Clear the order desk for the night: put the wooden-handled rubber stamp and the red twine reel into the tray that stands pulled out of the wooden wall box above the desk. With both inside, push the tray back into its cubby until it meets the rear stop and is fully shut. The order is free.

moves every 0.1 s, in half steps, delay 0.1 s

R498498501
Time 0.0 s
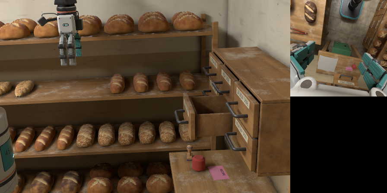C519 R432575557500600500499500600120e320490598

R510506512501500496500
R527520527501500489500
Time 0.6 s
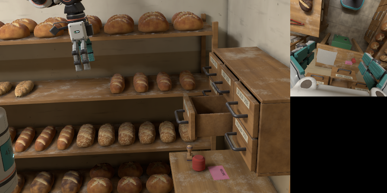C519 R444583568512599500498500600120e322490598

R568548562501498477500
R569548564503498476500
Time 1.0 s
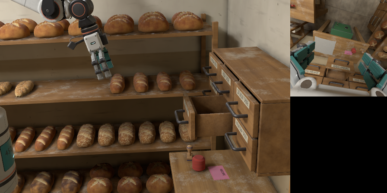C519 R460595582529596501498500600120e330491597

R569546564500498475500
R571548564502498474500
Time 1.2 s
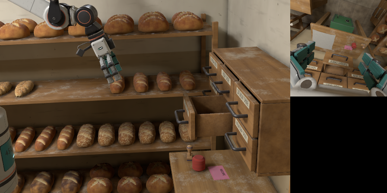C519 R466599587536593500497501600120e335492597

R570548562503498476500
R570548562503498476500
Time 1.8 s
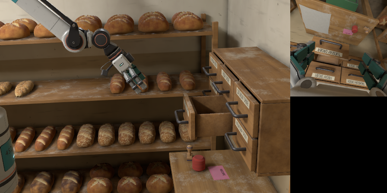C519 R491617610561580502495501600120e357498601

R547532542501498483500
R541528535501500485500
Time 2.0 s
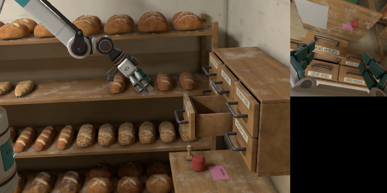C519 R497621615566575503495500600120e364501604

R524516524501500491500
R507504508
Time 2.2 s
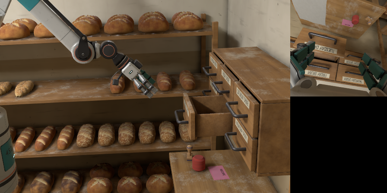C519 R502625619570572503495500600120e370504606

hold
hold
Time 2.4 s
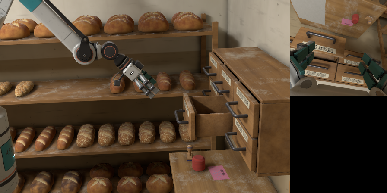C519 R502625620570572503495500600120e371505606

hold
hold
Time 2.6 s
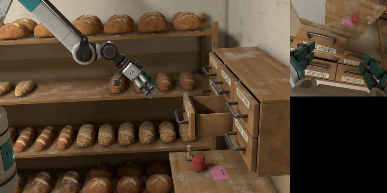C519 R502625620570572504495500600120e371505606

hold
R498496494
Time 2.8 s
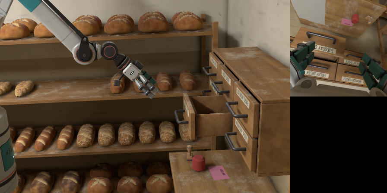C519 R502625620570572504495500600120e371505606

R496494495
hold
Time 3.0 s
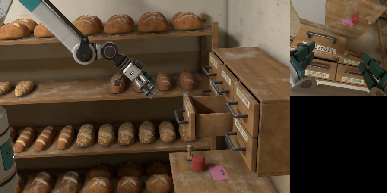C519 R502625620570572504495500600120e371505606

hold
hold
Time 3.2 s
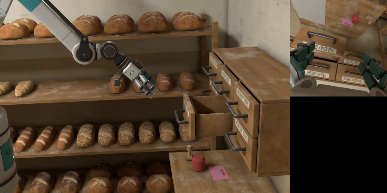C519 R502624620570572504495500600120e371505606

R499498498
R499504496e506510500
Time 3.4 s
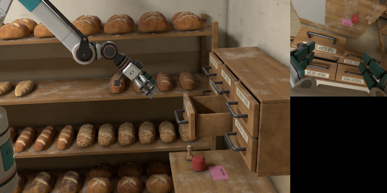C519 R502625620570572504495500600120e371505606

R497514497e506520500
R497524497e504532501
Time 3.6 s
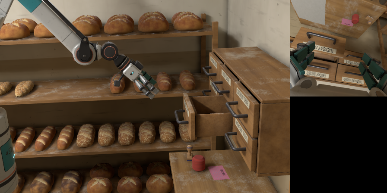C519 R502626619570572504495500600120e371506606

R497532499e504540501
R497540499e509546501
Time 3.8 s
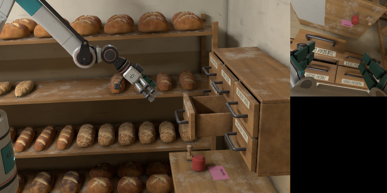C519 R502628619570572504495500600120e371509606

R497550499e513550500
R497546497e511548501
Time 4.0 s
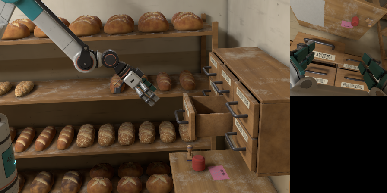C519 R502635620570572504495500600120e371514606

R497540497e506546500
R497538497e504546499
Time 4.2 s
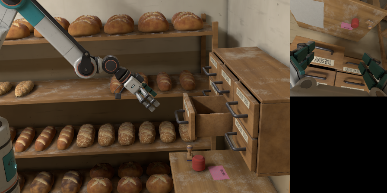C519 R502639620570571504495500600120e372519606

R497538497e504544501
R497534499e504542501
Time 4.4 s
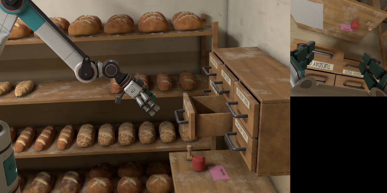C519 R502644620570572504495500600120e372524606

R497536499e504544501
R497542497e506548500
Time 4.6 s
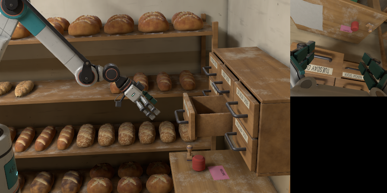C519 R502649620570572504495500600120e372528606

R497542497e506548500
R497540499e504546501
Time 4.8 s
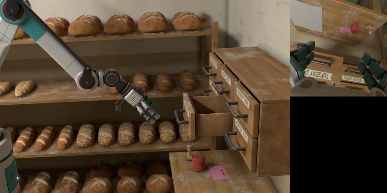C519 R502654619570572504495500600120e372533606

R497536499e504544501
R497538497e506544500
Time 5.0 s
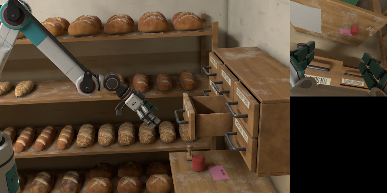C519 R502659620570572504495500600120e372538606

R497536497e506544500
R497540499e506546500
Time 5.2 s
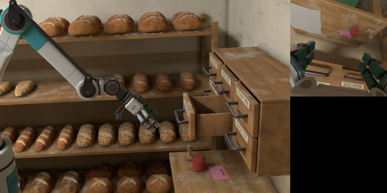C519 R502664619570572504495500600120e372542606

R497540499e506546500
R499538498e506544500
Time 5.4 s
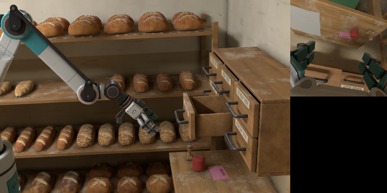C519 R502668620570572504495500600120e372547606

R497532497e502540499
R497524497e496536499
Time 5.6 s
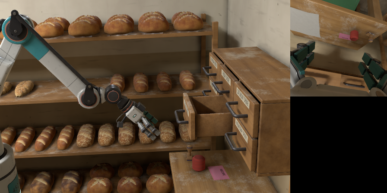C519 R502673620570572504495500600120e372552606

R497512499e497526499
R497502499
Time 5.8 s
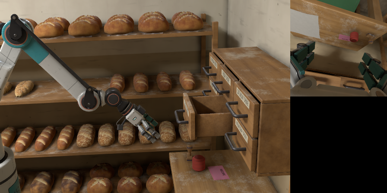C519 R502675619570572504495500600120e371555606

hold
hold
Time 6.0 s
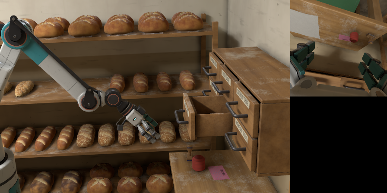C519 R502675620570572504495500600120e371556606

hold
hold
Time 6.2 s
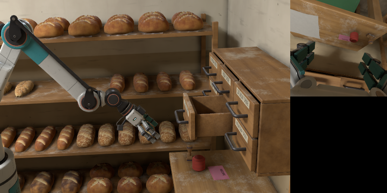C519 R502675620570572504495500600120e371556606

R515518514500500500480
R531538532501500502500
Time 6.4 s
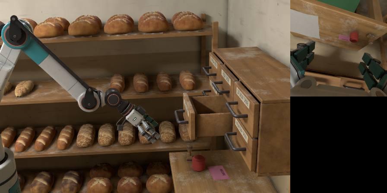C519 R502675620570572504495500600120e371556606

R546554546499500504500
R550560551500500506500
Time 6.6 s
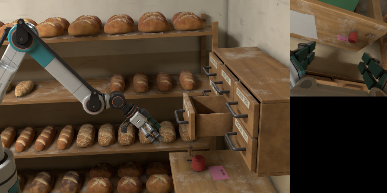C519 R507681624569572504495500600112e376560608

R551564555500500506500
R551564555500500506500
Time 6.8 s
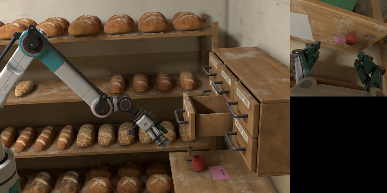C519 R513689631567574503495500600100e383566611

R551564553502500506500
R549560549501500504500
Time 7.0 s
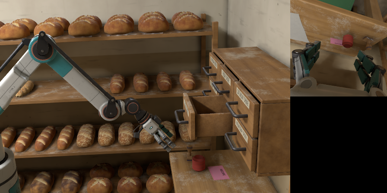C519 R519697637565576503495500600100e390573615

R544552545499500504500
R536544541499500504500
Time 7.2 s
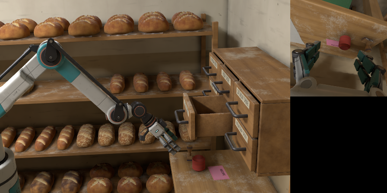C519 R525704643564577503495500600100e396580618

R532538534501500504500
R525530526
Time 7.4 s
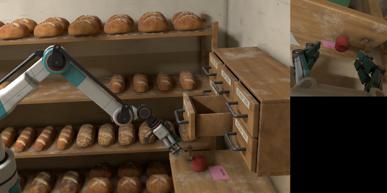C519 R529709647563578503495500600100e400587621

R512516513
hold
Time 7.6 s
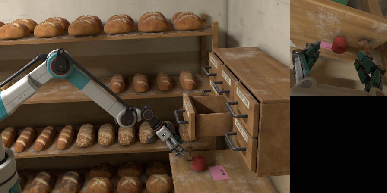C519 R532712650562578503495500600100e403592623

R497496499500500500500
hold
